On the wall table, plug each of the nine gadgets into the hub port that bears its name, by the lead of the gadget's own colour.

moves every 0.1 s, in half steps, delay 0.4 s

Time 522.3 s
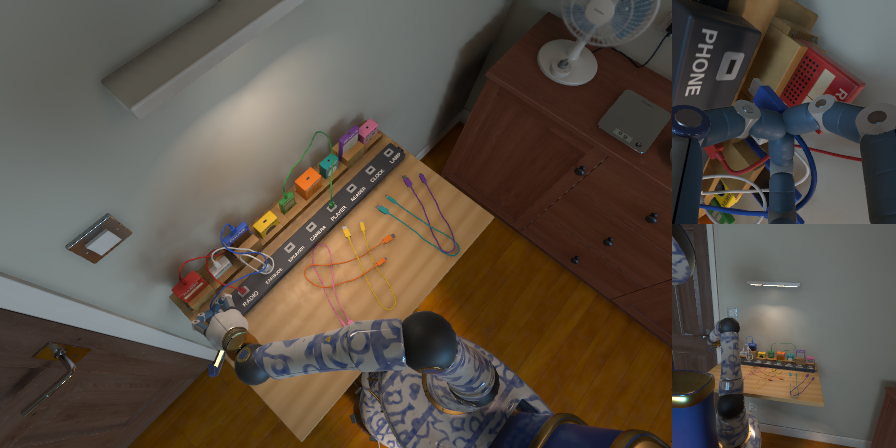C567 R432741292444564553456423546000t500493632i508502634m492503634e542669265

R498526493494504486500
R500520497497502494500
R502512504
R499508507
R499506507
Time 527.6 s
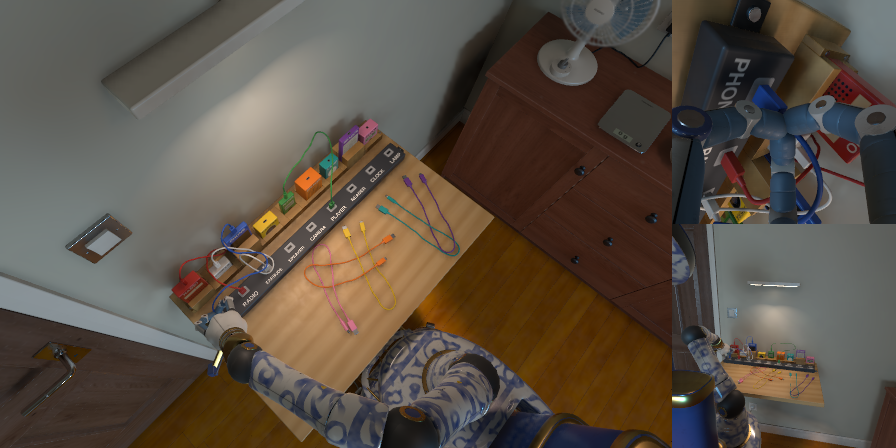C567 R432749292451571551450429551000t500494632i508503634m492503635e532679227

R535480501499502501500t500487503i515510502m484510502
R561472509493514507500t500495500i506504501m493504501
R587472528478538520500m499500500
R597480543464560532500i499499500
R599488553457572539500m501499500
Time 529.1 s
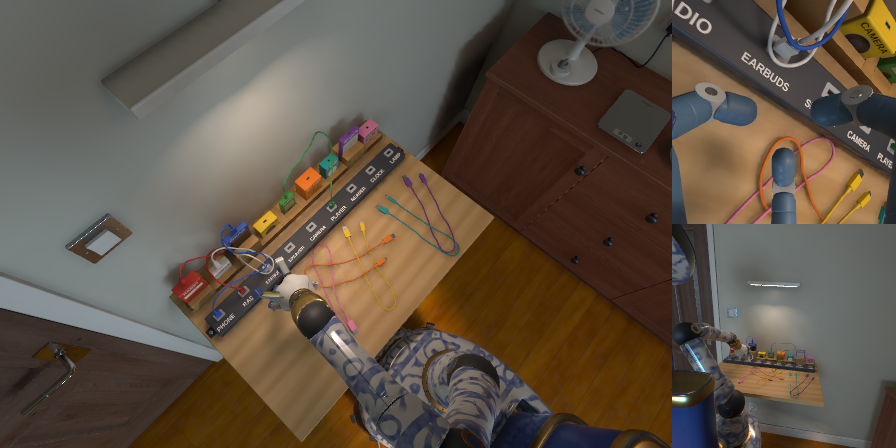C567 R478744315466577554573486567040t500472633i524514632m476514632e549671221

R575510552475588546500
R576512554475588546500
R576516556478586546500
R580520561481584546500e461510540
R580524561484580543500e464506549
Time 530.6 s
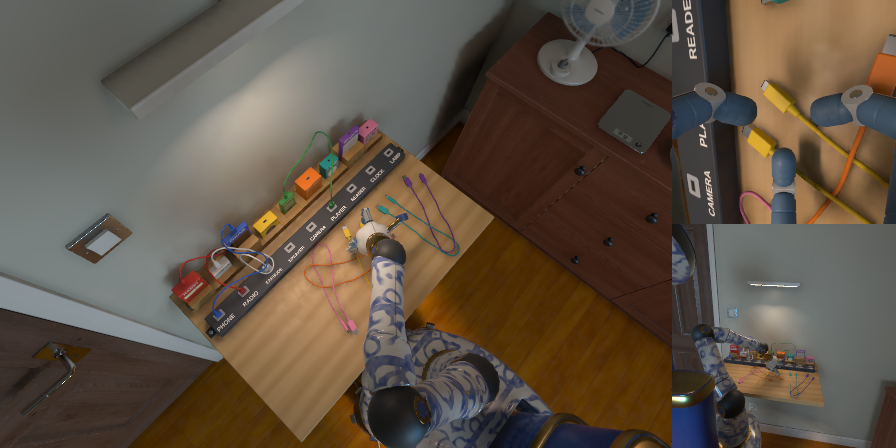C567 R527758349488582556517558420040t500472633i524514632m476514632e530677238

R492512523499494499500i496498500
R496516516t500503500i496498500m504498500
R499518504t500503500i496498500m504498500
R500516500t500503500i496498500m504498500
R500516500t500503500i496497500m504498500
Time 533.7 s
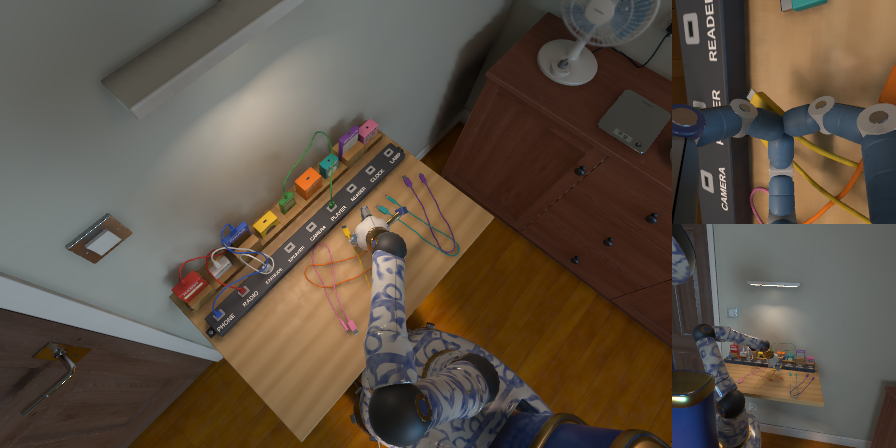C567 R526754351487582555519557420001t500492630i508503633m491503633e530677239

R501462499507500501500t500507496i485493488m515494488e487518476
R504428496516500501500i484492487m516493487e503508459
R508394491530502504500t500508495e514510433
R514374488543502505500i483491486m517492486e518520415
R518366484551504505500t500509494i482491485m518492485e518530409
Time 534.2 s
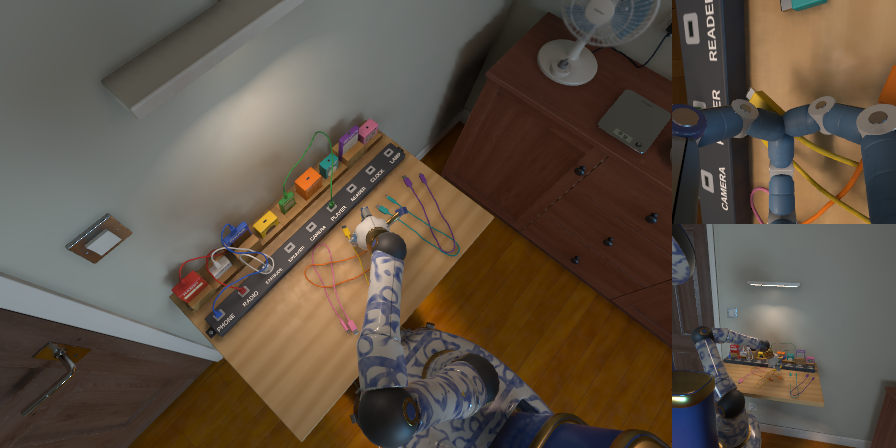C567 R526753351487582556519558421001t500492630i508503633m491503633e526682236

R521366484554506505500i481491484m519492484e517536416
R522366483555506506500t500510493i481490483m519491483e517538425
R524366484557508504500i480490482m520491483e518536435
R524368484557510504500t500511492i479489481m520491481e519530446
R524368484555510506500e522520454
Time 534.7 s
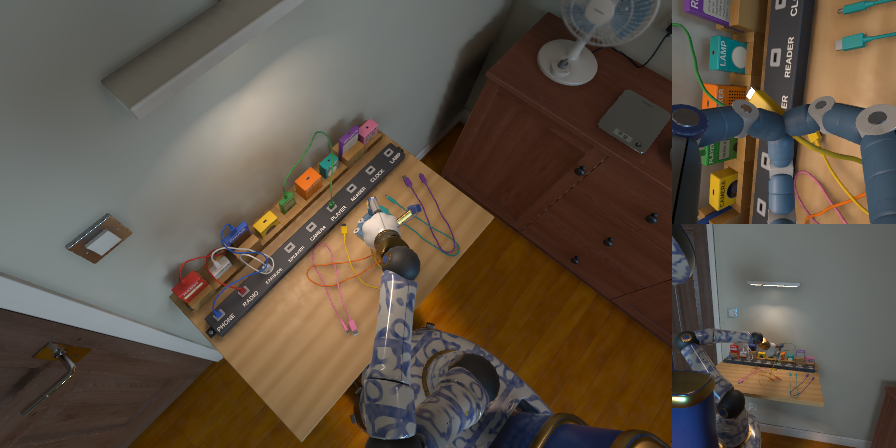C567 R529722349485559580515581443000t500493630i508503634m491503633e530687215

R525366482555510506500t500512491i478489479m522490480e521512467
R527364484552512506500e504516482
R525366485550514506500t500513490i477488478m523489478e465534505
R522366485545514505500e431548528
R519364485541512506500t500514489i476487476m524489476e425542544
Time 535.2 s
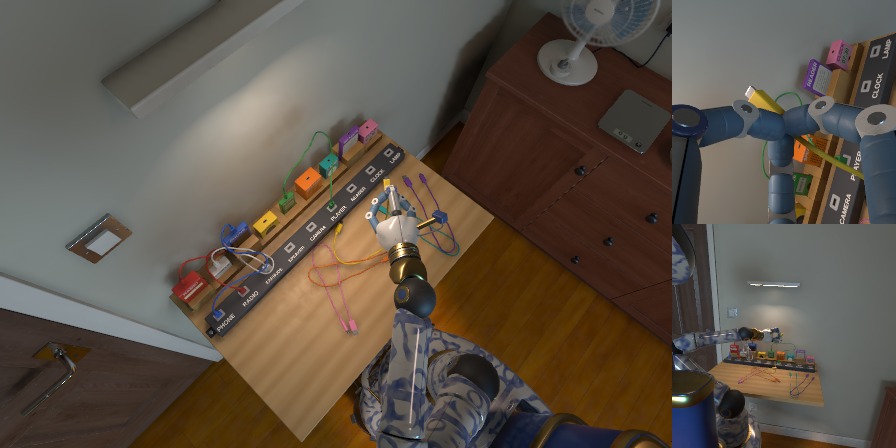C567 R534690345489519598509598482000t500493630i507503634m491503634e534693204

R518362487538512506500
R520360488534512505500t500515488i475487474m525488474
R517360488530512504500
R517358491524510504500t500516487i474486472m526487473
R513362493521510504500
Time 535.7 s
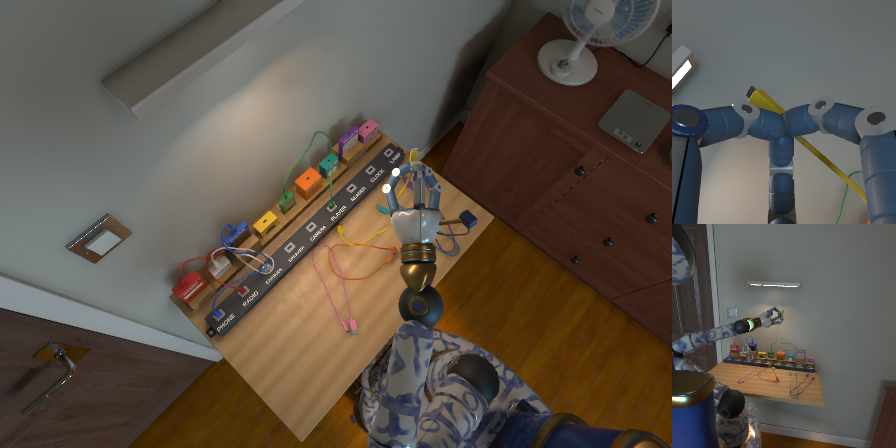C567 R541650340500474597504597526000t500493631i507503634m491503634e524700209

R510374493516508504500i473486471m527487472
R503392494511506503500t500517486i473485470m527487471
R504418496509504503500
R499444499506502500500
R496470499
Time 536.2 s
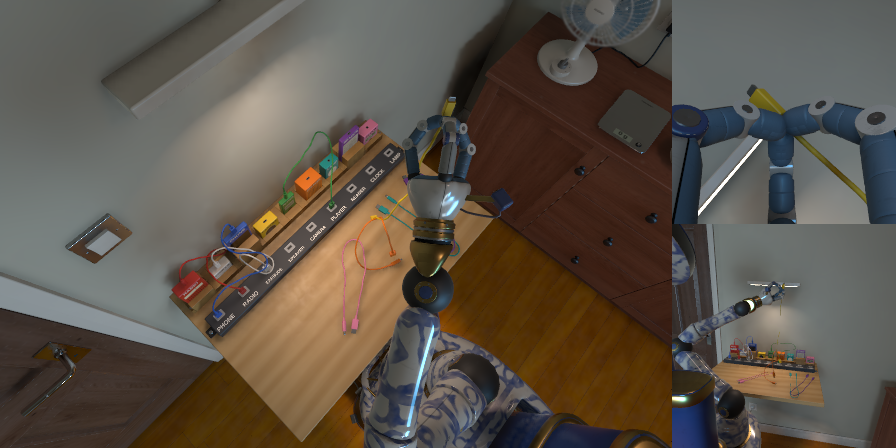C567 R546613338511454588505589546000t500493631i508503634m491502634e534684214

hold
Ri472485469m527487470
hold
hold
hold
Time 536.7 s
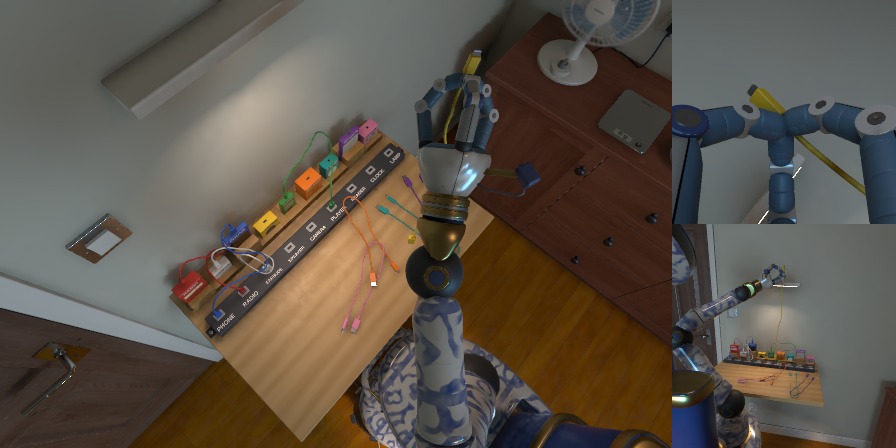C567 R546598337513451586505587549000t500493631i508503634m492502634e548674216

hold
hold
hold
hold
hold
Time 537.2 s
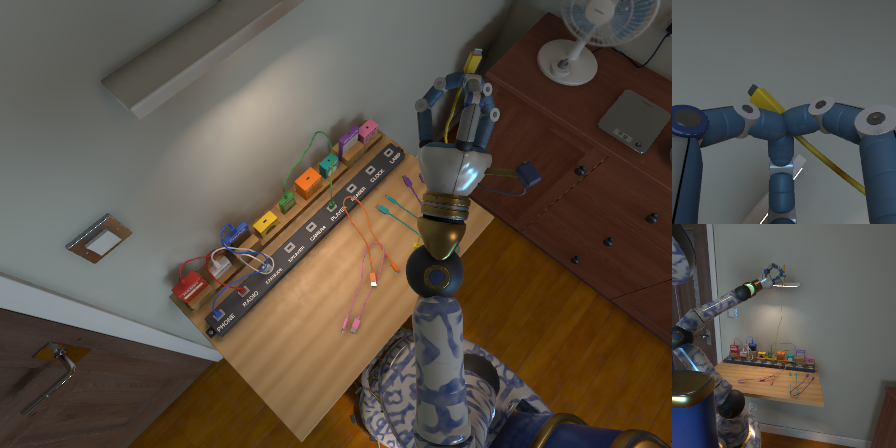C567 R546598337513450586505587550000t500493631i508503634m492502634e548675216

hold
hold
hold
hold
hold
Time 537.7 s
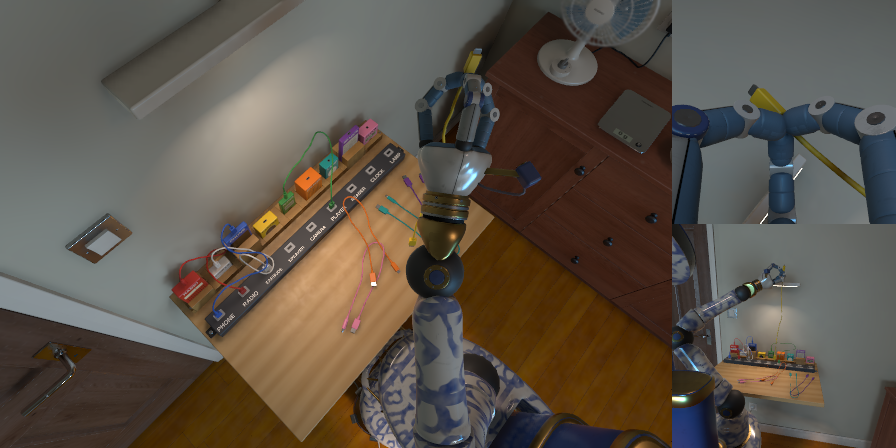C567 R546598337513450586505587550000t500493631i507503634m491502634e548675216

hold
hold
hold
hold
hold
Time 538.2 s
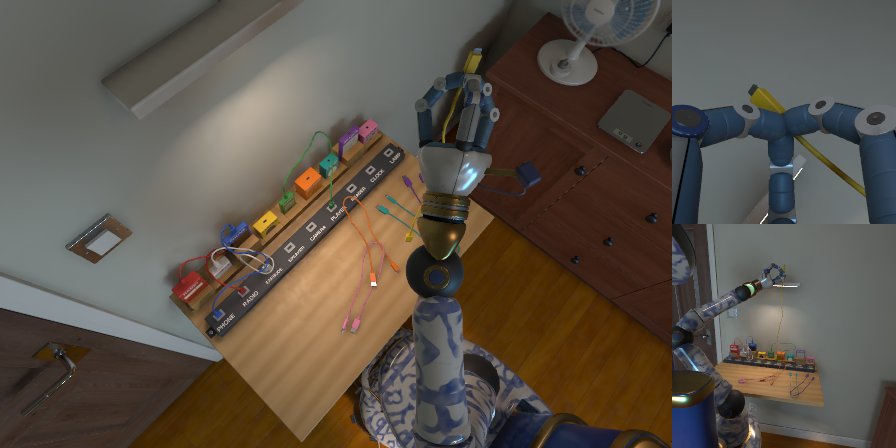C567 R546598337513450586505587550000t500493631i507503634m491502634e548675216

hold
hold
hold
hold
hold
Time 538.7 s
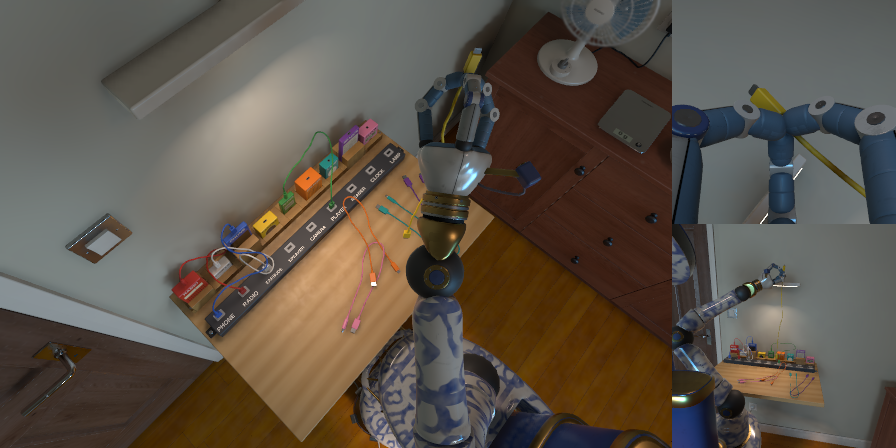C567 R546598337513450586505587550000t500493631i507503634m491502634e548675216

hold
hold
Rm528487470
hold
hold
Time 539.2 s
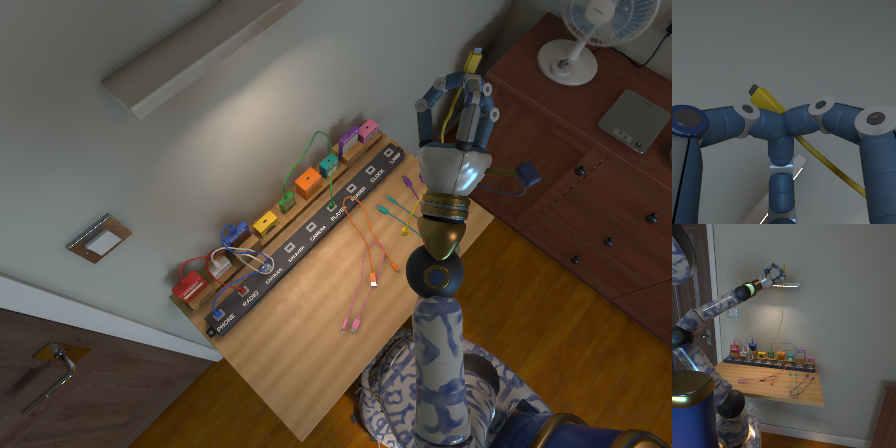C567 R546598337513450586505587550000t500493631i507503634m491502634e548675216

hold
hold
Rt500518485
hold
hold
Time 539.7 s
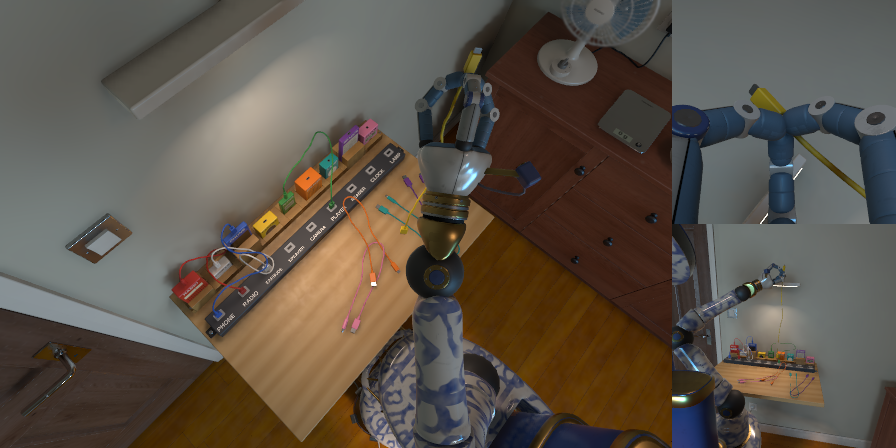C567 R546598337513450586505587550000t500493631i507503634m492502634e548675216

hold
hold
hold
hold
hold
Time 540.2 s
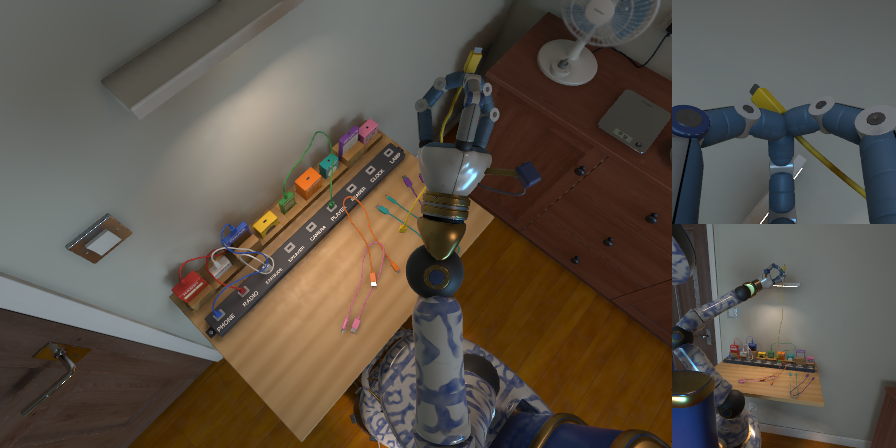C567 R546598337513450586505587550000t500493631i507503634m492503634e548675216

hold
hold
hold
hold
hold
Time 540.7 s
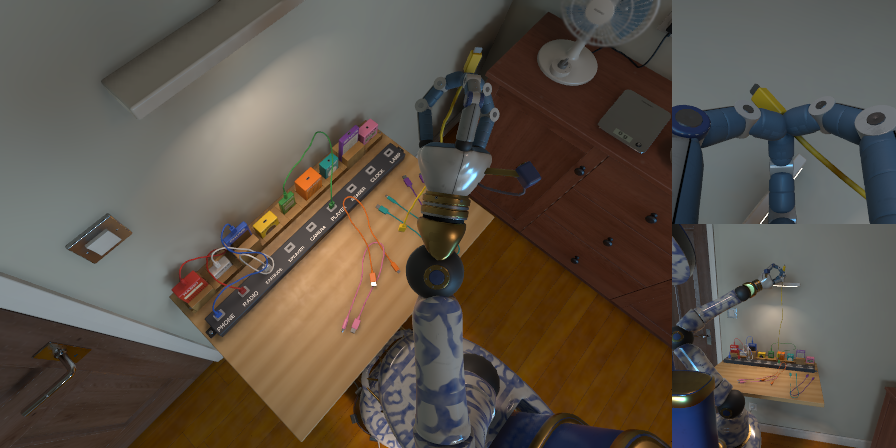C567 R546598337513450586505587550000t500494631i507503634m492503634e548675216

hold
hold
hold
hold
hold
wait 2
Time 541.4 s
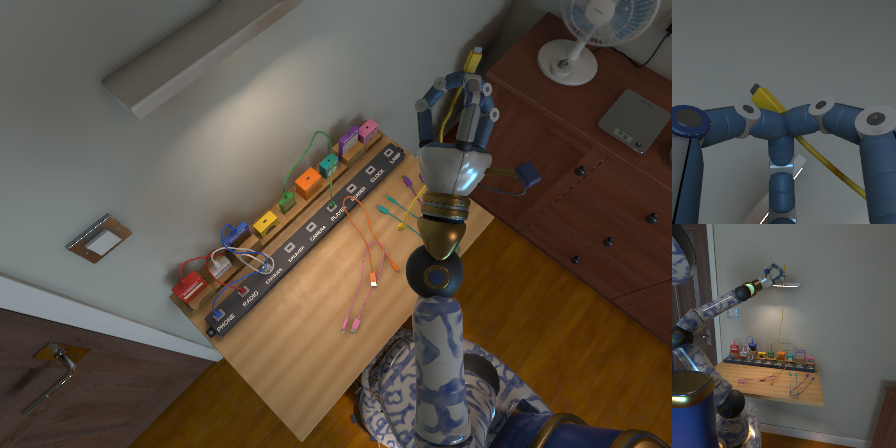C567 R546598337513450586505587550000t500494631i507503634m491503634e548675216

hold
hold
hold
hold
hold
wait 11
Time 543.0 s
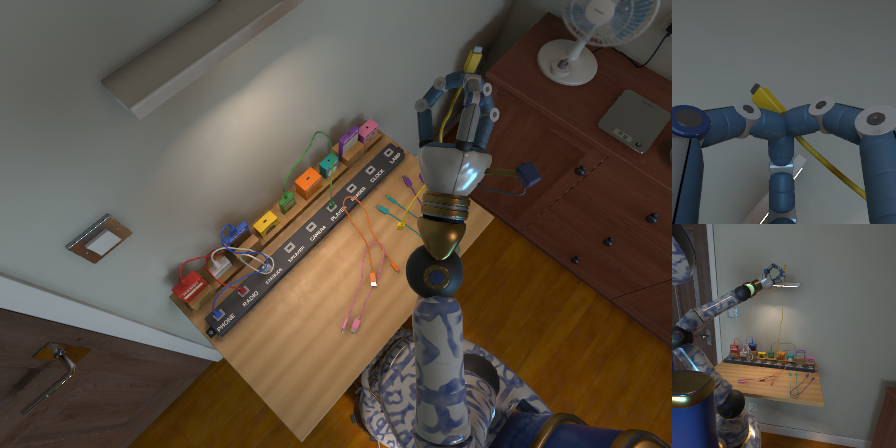C567 R546598337513450586505587550000t500494631i507503634m491503634e548675216

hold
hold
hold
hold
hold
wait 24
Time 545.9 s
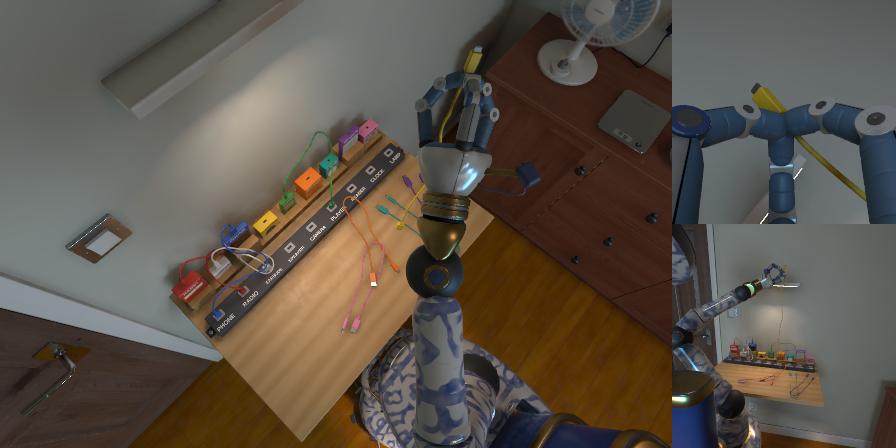C567 R546598337513450586505587550000t500494631i507503634m491502634e548675216

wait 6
R478504479
R452510457
R425516431
R411522420
R402524412
R401522410
R401522410
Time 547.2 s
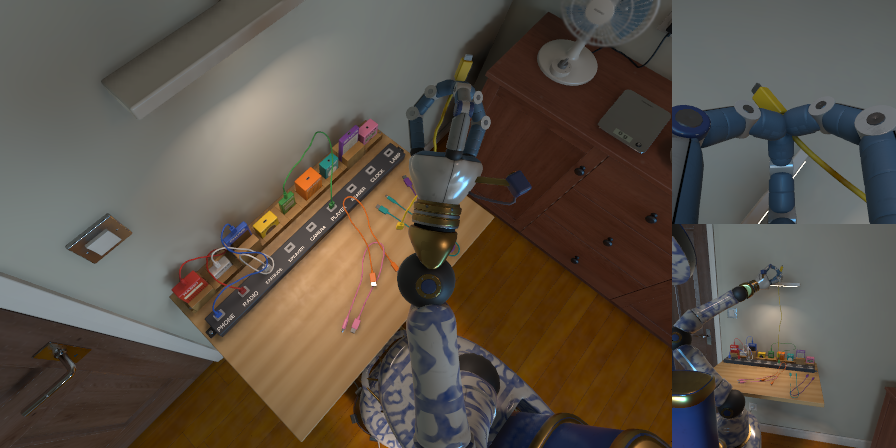C567 R540599331513450586505587550000t500494632i507504634m491502634e550677211

R401522410497500500500
R401524410487500502500
R403526413477500503500
R409538416470500502500
R415556424466500504500
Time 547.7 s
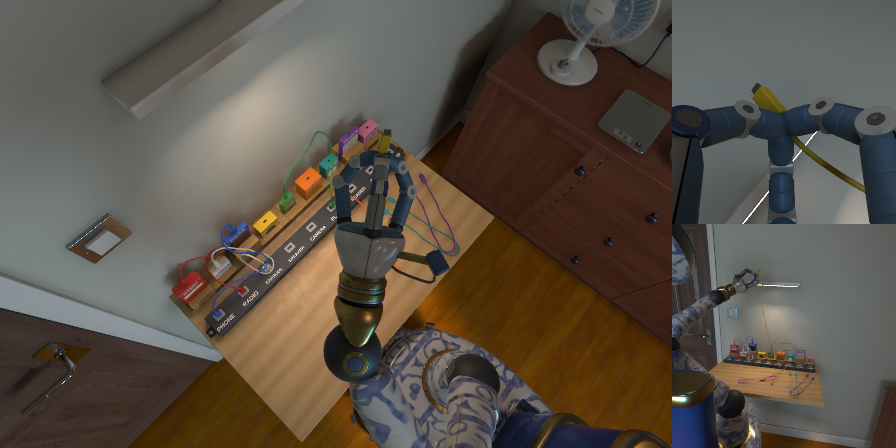C567 R514605308513450586505587550000t500494632i507504634m491502634e550682203

R434584445462500505500
R453608471461500506500
R465620497459502505500
R468624516459502505500e496488521
R465620533456500505500e498474540
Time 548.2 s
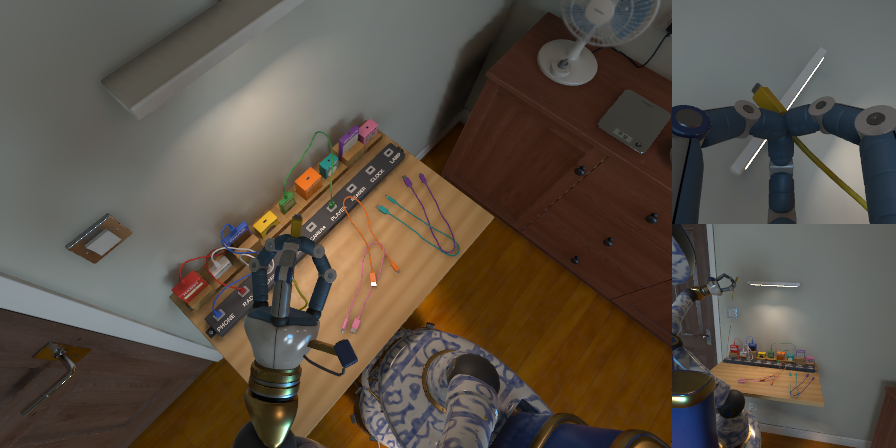C567 R492615287514468594503595532000t500494632i507504634m491502634e546681207

R464616543455500507500e490472554
R459612549458500507500e481478560
R457612550459500505500e479480563
R461616546461500506500e484482560
R467618540463498506500e490484554
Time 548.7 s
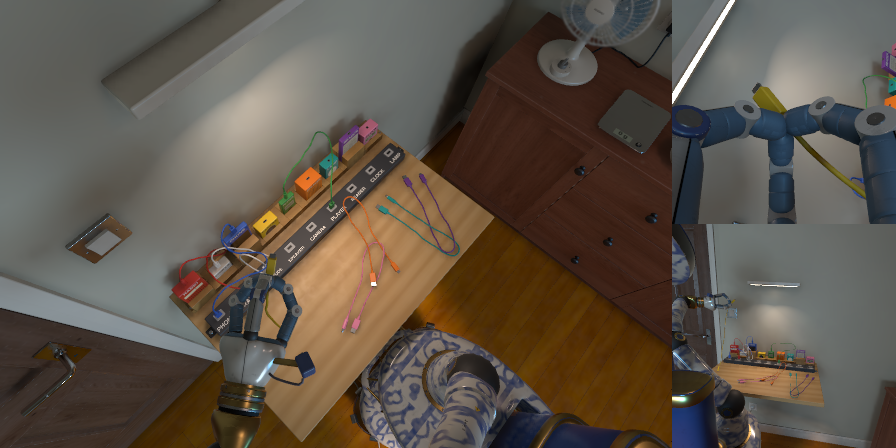C567 R480650288515508598497600492000t500494632i507504634m491502634e542678214

R475610529470498505500e497488541
R482598522477498503500
R489574512484498502500
R493554507490500502500e502494513
R497528503496500502500e505494513
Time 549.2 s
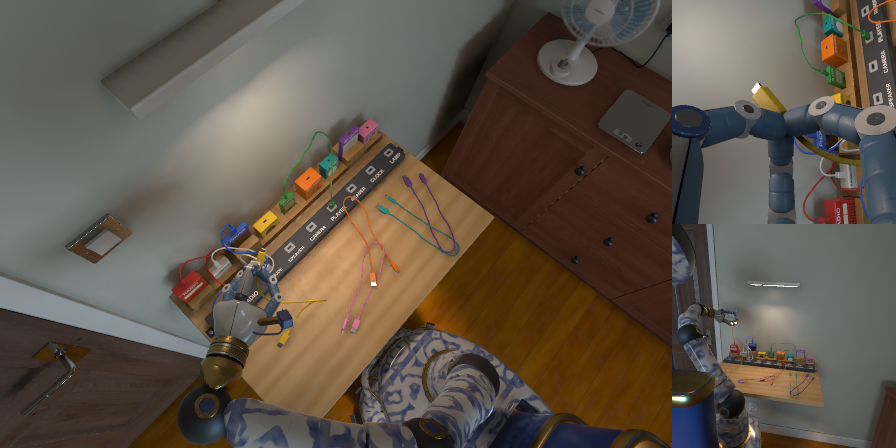C567 R469682300515541590492591460000t500494632i507504634m491502634e538675228

hold
hold
hold
hold
hold
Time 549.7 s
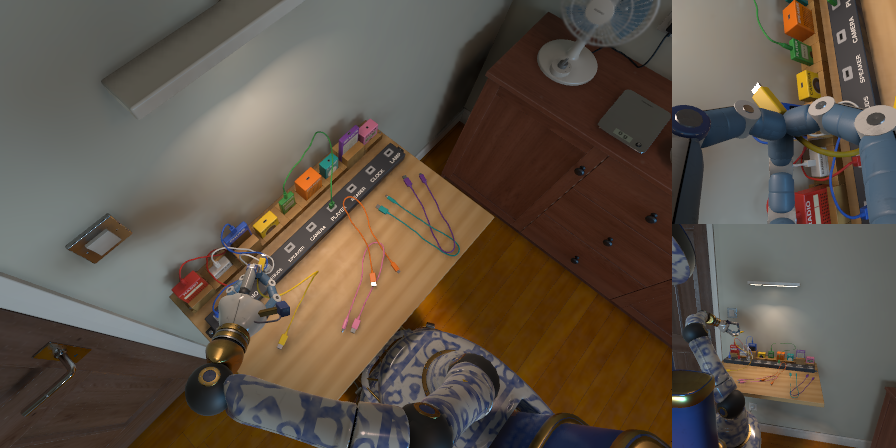C567 R467697302514549586491587452000t500493632i507504634m491502634e538674231

hold
hold
hold
hold
hold
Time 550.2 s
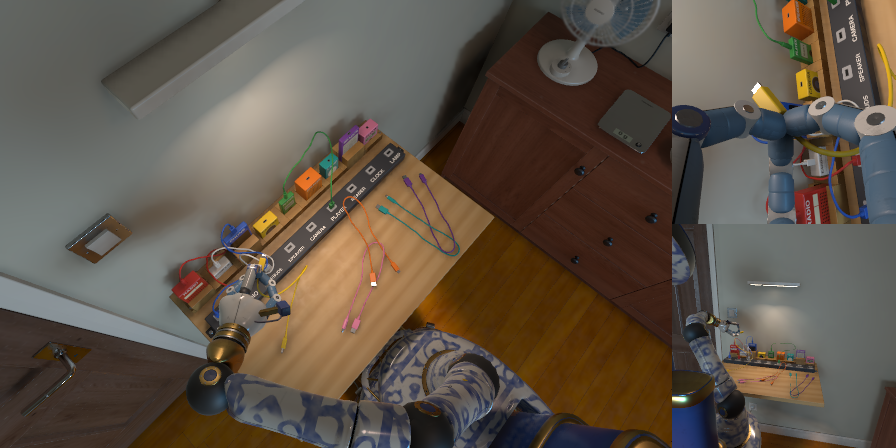C567 R467697302513549586491587451000t500493632i507504634m491502634e538674231

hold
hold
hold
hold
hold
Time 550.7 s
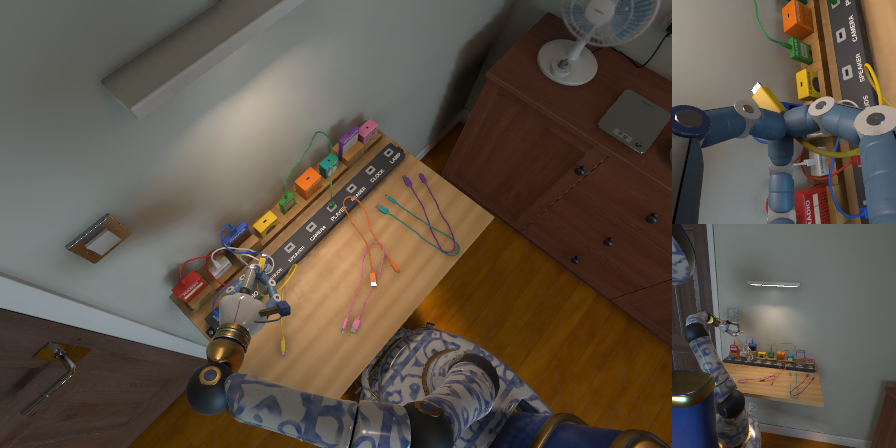C567 R467697302513549586491587451000t500493632i507504634m491502634e538674231

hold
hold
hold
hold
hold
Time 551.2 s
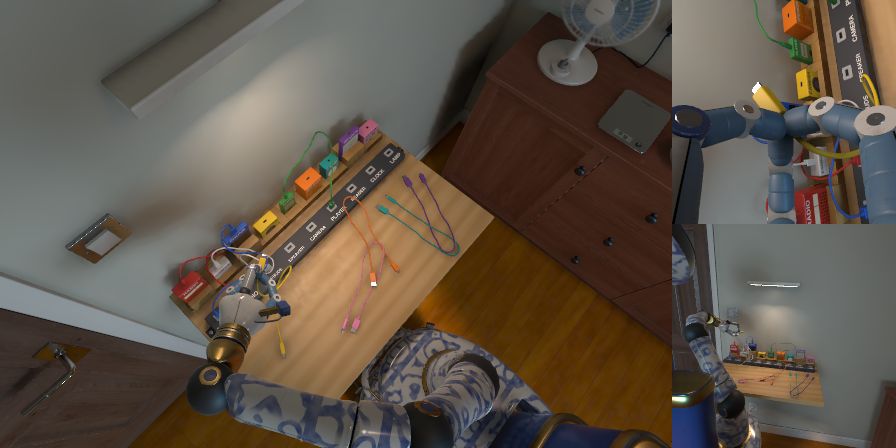C567 R467697302513549586491587451000t500493632i507504634m491502634e538674231

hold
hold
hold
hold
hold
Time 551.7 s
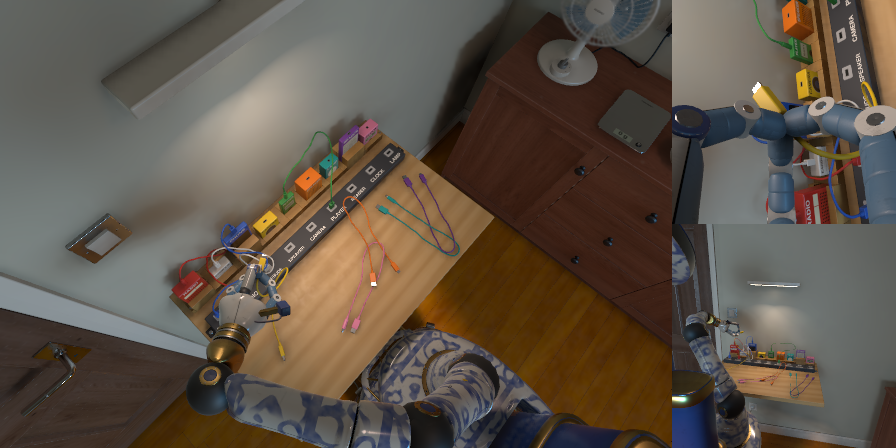C567 R467697302513549586491587451000t500493632i507504634m491502634e538674231

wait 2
R499492516490496487500
R496488533478490471500
R494498550465478450500e459510572
R493512554453468433500e445524592
R491520555450460425500e438538596
R491526550453454422500e438552588
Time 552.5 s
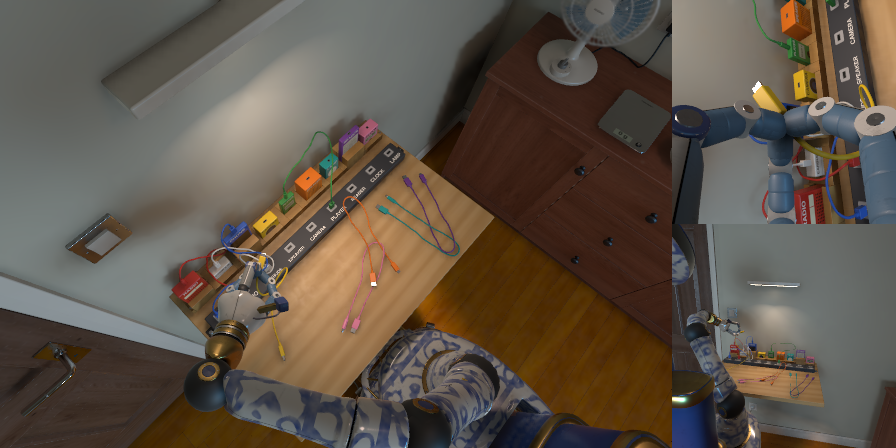C567 R467696305516554583501584445000t500493632i507504634m491502634e535675235

R495526545457446423500t500518484i472484469m529487469e446556570
R497526544462440424500
R497526538467436427500
R495526537470432430500
R495526534476428433500i472484468m529487468
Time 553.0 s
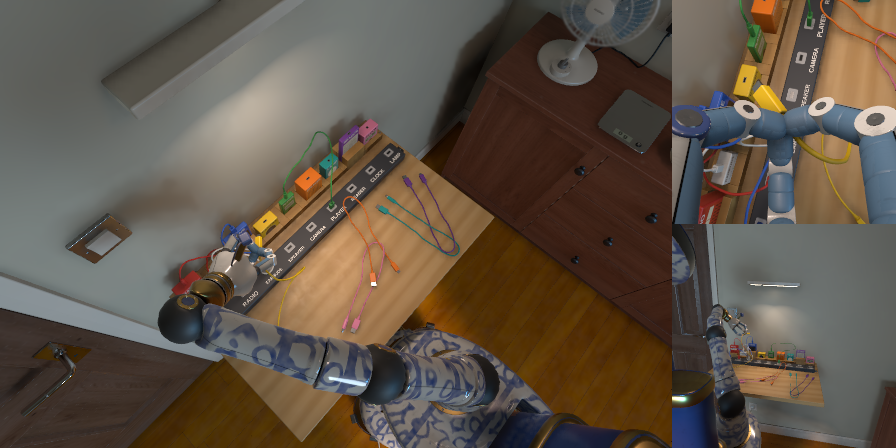C567 R465701318531569566567533433000t500493632i507504634m491502634e520685257

R496526533479422435500
R496526530483416440500
R498526531486414442500
R498528531492412445500e568438484
R498528531493410449500
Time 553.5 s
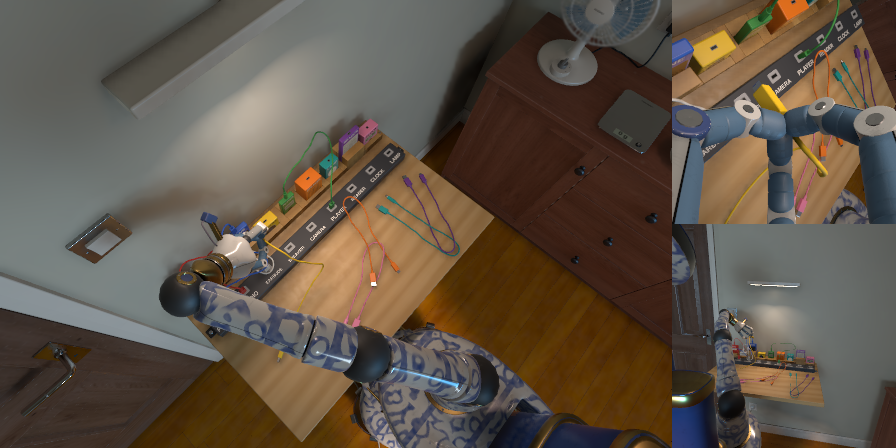C567 R464708328533564569593467487000t500493632i507504634m491502635e520686261

R501530531498408453500
R501530534500406456500m529487468
R501532534503404459500
R499534535505404463500
R499538538508404466500
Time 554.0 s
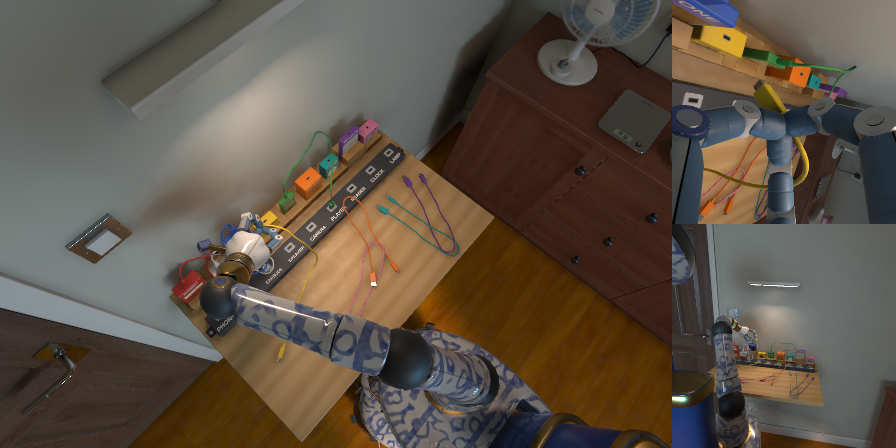C567 R463716337504559580549429550000t500493632i507504634m491502635e537671260

R498540540511404469500
R497540538511414474500
R494538535511426480500
R494534530508448489500
R493530524504472496500
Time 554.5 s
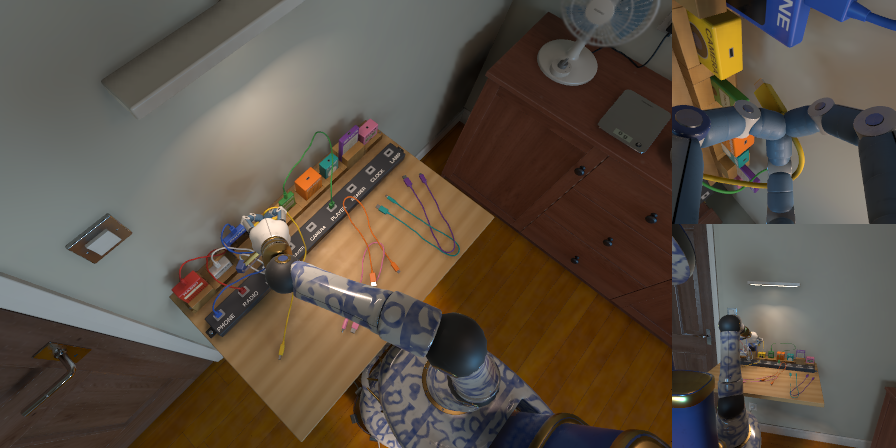C567 R461726346460561568472421554000t500493632i506504634m491501635e554664265

R495518511501488499500
R497508506
R501500501
hold
hold
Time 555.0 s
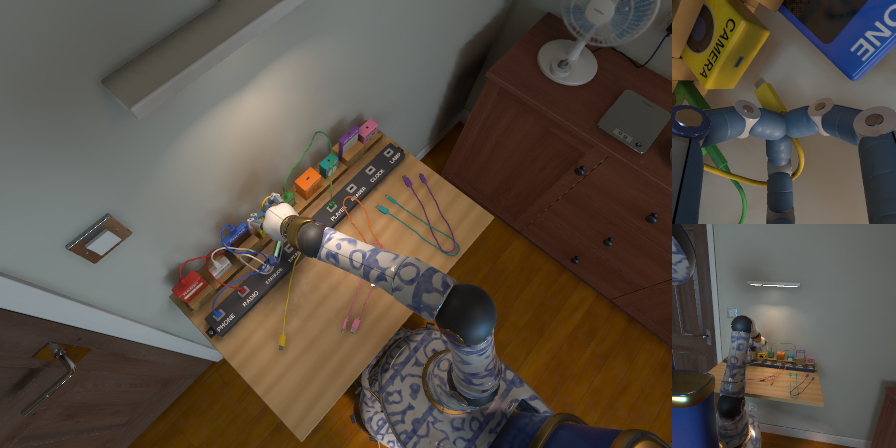C567 R459734353443562553446422532000t500493632i506504634m491501635e557665275

hold
hold
hold
hold
Ri473484469
